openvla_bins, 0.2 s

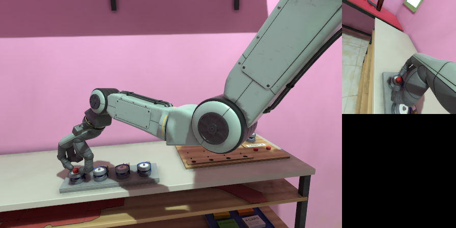R -293 180 717, 1 97 24, -90 -10 43, 15, tips 22 31 128, 23 79 130, 8 53 83, -13 49 74. Base. Camera 378, -4 -97 -23

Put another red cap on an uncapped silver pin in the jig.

128 127 128 128 128 128 32 128 130 128 128 128 128 128 128 130 128 128 129 128 128 128
